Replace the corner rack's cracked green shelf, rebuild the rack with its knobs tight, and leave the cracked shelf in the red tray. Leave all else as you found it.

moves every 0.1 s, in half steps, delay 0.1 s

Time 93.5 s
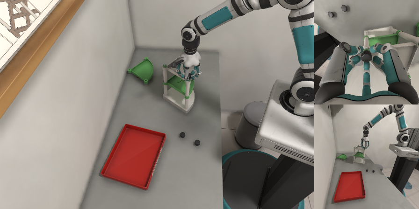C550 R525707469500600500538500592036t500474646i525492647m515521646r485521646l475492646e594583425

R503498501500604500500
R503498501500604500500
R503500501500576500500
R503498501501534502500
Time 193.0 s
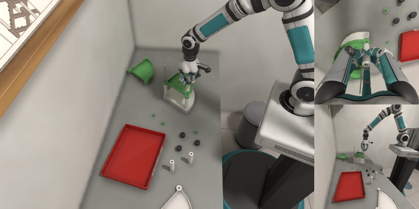C550 R525717469500600500400500497014t500484646i514495646m508512646r492512646l486495646e591585428

R503420501
R503420501i487506492m493487492r507488492l513504492
R503422501
R502440499
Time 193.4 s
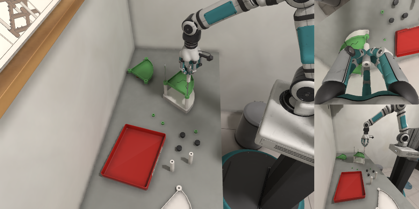C550 R525699469500600500400500497014t500484646i514495646m508512646r492512646l486495646e599581423

R501460497
R503468480
R504470457
R507494424
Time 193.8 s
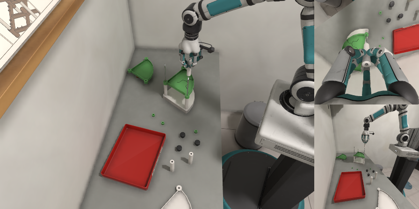C550 R525687467500600500400500497014t500484646i514495646m508512646r492512646l486495646e603579419

R508520399
R507542388
R507552390
R509556393
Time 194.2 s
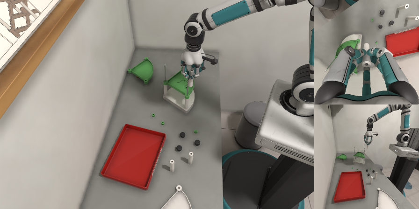C550 R526688450500600501400500497014t500484646i514495646m508512646r492512646l486495646e607577413

R508556394
R508558394
R509558393
R509558393
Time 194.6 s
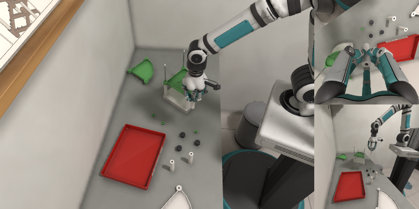C550 R526701427500600501400500498014t500484646i514495646m508512646r492512646l486495646e605577408

R508560394
R508560394
R508558394
R508560394
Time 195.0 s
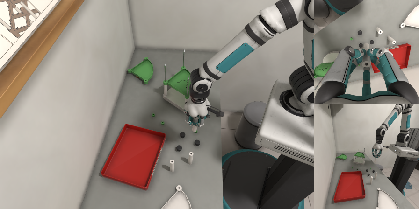C550 R527716400500600501400500498014t500484646i514495646m508512646r492512646l486495646e597579403

R507564397
R507570401
R506576409
R505588420
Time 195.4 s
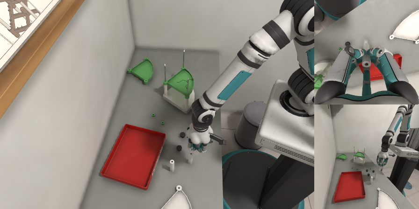C550 R528730378500600501400500498014t500484646i514495646m508512646r492512646l486495646e586585393

R503594433m494486492r506487492l512504493
R503590451
R503580467
R502562483
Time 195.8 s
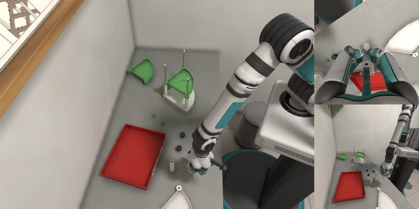C550 R529747364501600501400501498014t500484646i514495646m509512646r491512646l486495646e573597381

R503546492
R501532497
R503522501
R501510502
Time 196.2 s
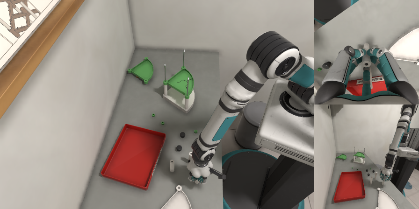C550 R529761360500600501400500497014t500484646i514495646m509512646r491512646l486495646e567605376

hold
hold
R501498502
hold
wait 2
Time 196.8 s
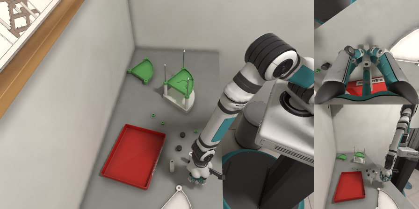C550 R529762360500600500400500497014t500484646i514495646m509512646r491512646l486495646e566606376

R503500501t500509496i489505494m495489493r506490494l511504494
R503502501t500504499i495502498m498495498r502496498l505502498
Rt500499500i500500499m501500500r499500500l499500500
Ri501500500
R503502501m500501500r499500500
Rt500499500i501500500m500501500r499501500l499500500
Rt500498500i502499500m501502500r499502500l498499500
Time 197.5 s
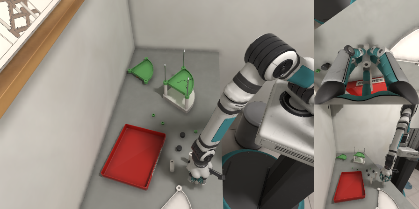C550 R529762360500600500400500498018t500482646i515495647m509513647r490513646l484494646e566606376

R503496501t500493500i508498500m505506500r496506500l494498500
R503478501l494498500
R503458501t500496500
R503448501
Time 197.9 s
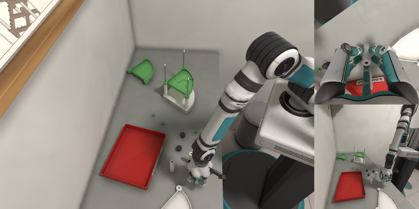C550 R529760360500600500400500497030t500476646i522493646m513518647r487518646l479493646e567605377

R502446504
R499442514
R497436533l499500500
R496430565
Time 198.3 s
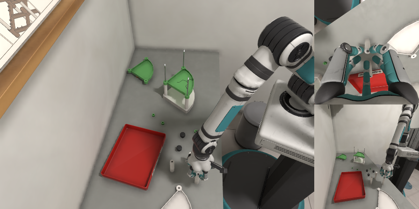C550 R529749361500600500400500498032t500476646i523493647m514519647r486519646l478492646e574597380

R494428596
R494432614
R493438619
R491442620
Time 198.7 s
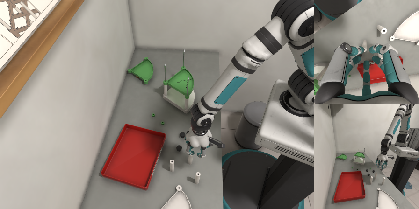C550 R528733383500600499400500497032t500476646i523493647m514519647r486519646l477492646e583587393

R491442620
R492440622
R492440622
R491442620
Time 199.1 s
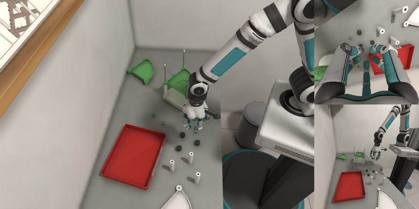C550 R526720409500600499400500498032t500476646i523493647m514520647r486519646l477492646e592581405

R491442620
R492442622
R493444624
R491452625
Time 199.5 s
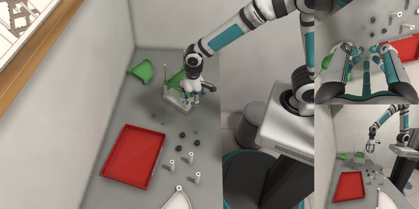C550 R524709431500600499400500497032t500476646i523493647m514520647r486519646l477492646e598579412

R490460627
R490474632
R491484633
R491492633
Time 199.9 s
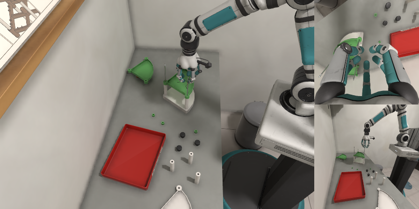C550 R522701462500600499400500497032t500476646i523493647m514520647r486519646l477492646e597581420

R491494629
R493496615
R495498598
R497498572
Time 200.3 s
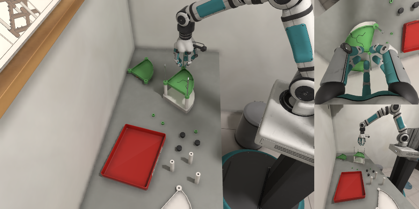C550 R520700489500600499400500497032t500476646i523493647m514520647r486519646l477492646e591587432

R498498548
R499498523
hold
R503498501
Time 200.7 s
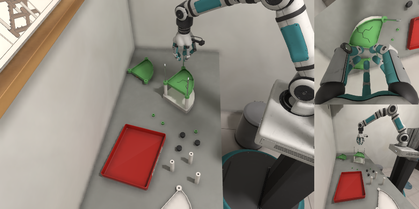C550 R520700498500600500400500497032t500476646i523493647m514520647r486519646l477492646e589591438

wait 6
R502498499
hold
hold
Rt500497502i505498502m502503501r498503501l495499502
Rt500481506i523492506m511516505r489516505l480494505
Rt500460506i558481501m525534505r475535506l444482502
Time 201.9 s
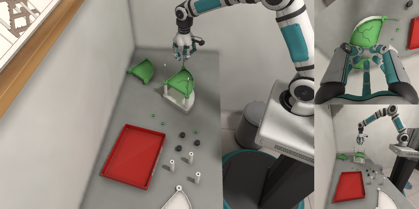C550 R520700498500600500400500497034t500475647i524492647m515520647r485520647l476492647e589591438

Rt500447500i573476488m531543500r468545500l426476488
Rt500453494i565479477m528538495r472538495l433478478
Rt500473494
hold
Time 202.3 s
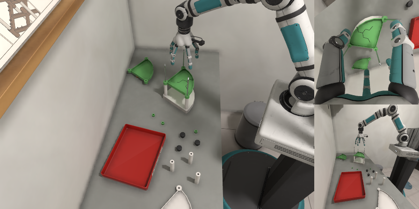C550 R520700498500600500400500497140t500421650i596469642m545562651r455563651l405469642e589591438

hold
Ri503499497l497499497
R502514499
R502538499l497499497
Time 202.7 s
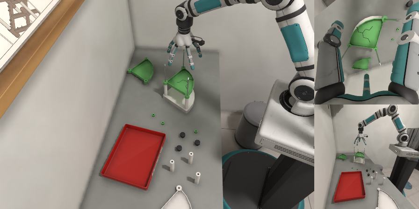C550 R520700498500600500400500497158t500410647i611464631m553572647r447572647l390464631e589591438

R502560499
R503572501
R503580501
R503580501
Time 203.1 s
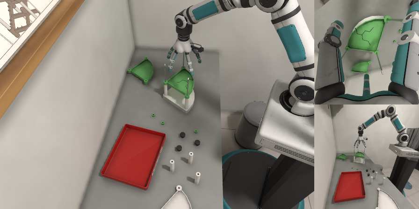C550 R520711498500600500400500497158t500410647i611464631m553572647r447572647l389464631e585594441

R502580499
R504580498
R504578498
R502572499
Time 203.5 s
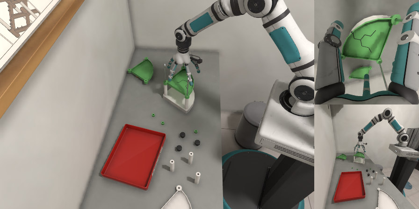C550 R520729498500600500400500497158t500410647i611464631m553572647r447572647l389464631e579602446

R500562500
R502546499
R503528501
R503510501
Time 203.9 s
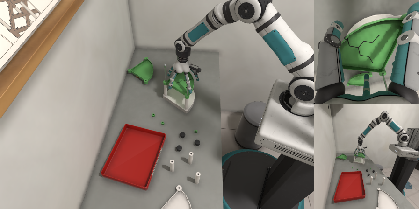C550 R520743497500600500400500497158t500410647i611464631m553572647r447572647l389464631e575609450

hold
hold
Rt500504500m498498500r502498500
Rt500507500m496495500r504495500
Rt500509500m494493500r505492500
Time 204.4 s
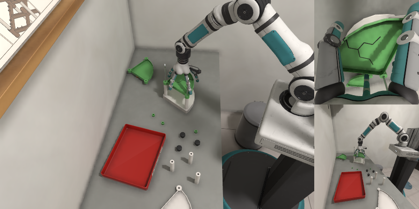C550 R520745498500600500400500497158t500413647i611464631m551571647r449571647l389464631e574610451

Rt500510499m494492499r506492499
Rt500509499m494492499r506492499
Rt500507500m494492500r506492500
Rt500506500m498496500r503496500
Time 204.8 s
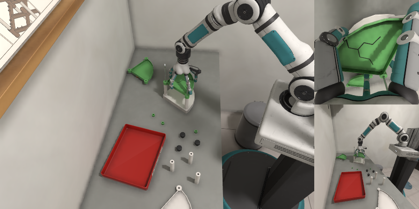C550 R520745498500600500400500497134t500424646i611464631m544561647r456560647l389464631e574610451

Rt500500502i501500499m497496501r503497501l499500499
Rt500512502i499500501m491487501r509488501l501500501
Rt500525501i496501503m484478500r516479500l504501503
Rt500530500i494502505m482476500r517477500l506502505
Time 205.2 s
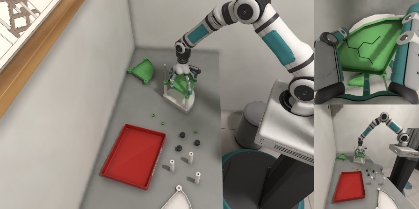C550 R520745498500600500400500497131t500425647i610464632m543559647r457558647l390464632e574610451

Rt500532499i494502505m480474498r519475498l506502505
Rt500533498i494502505r519475498l506502505
Ri494502505l506502505
Ri494502505
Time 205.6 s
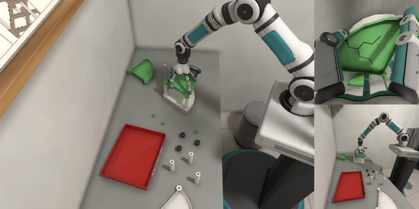C550 R520745498500600500400500497129t500426647i606465635m543558647r458557647l394465635e574610451

R502492499
R502480499
R502462499
R503446501
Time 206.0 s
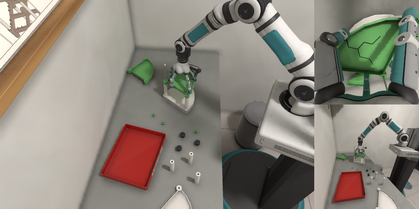C550 R520742497500600500400500497129t500426647i606465636m543558647r458558647l395466636e575609450

R503436501
R502434499500502500500
R502434499
R502434499
